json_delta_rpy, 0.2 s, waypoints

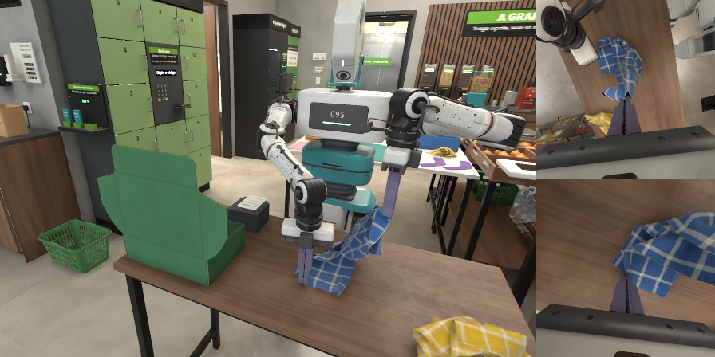R 561 38 19, 0 0 -100, -21 98 0, 2. L 481 215 230, 0 0 -100, -99 12 0, 2. Base. Camera 1186 205 558, -85 -38 -36, -42 91 2

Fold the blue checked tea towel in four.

{"right": {"position": {"x": -2.0, "y": -0.9, "z": 19.9}, "rotation": {"roll": 0.3, "pitch": -0.2, "yaw": 0.3}, "grip": 0.00}, "left": {"position": {"x": -2.4, "y": 1.3, "z": 6.5}, "rotation": {"roll": 0.0, "pitch": 0.1, "yaw": -0.3}, "grip": 0.01}, "base": {"forward": 0.1, "left": 0.0, "turn_left": 0.0}}
